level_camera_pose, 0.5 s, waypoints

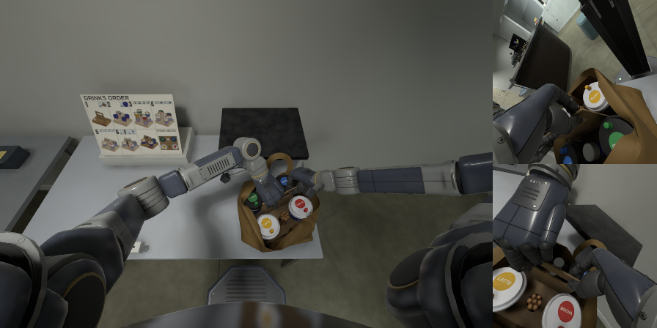R 169 650 316, -18 98 -11, -50 1 87, 0, tips 16 39 124, 24 52 126, 7 52 125, -9 41 57, -21 41 52. L 81 650 269, 18 98 11, -49 0 87, 0, tips 15 -40 124, 23 -52 126, 7 -53 126, -10 -41 57, -22 -42 51. Base. Head 0 56. Camera 883, 0 83 56, 100 0 0
R542662329482598489450501587000t500500500i500500500m500500500r500500500l500500500 L520662317518598511451500587000t500500500i500500500m500500500r500500500l500500500 B500500500 E500500

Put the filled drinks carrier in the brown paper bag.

R542661328481598490454501589000t504538478i493477489m498484490r499501499 L520661317518598510454499589000t506464479i495521489m497520487r500499499l501501500
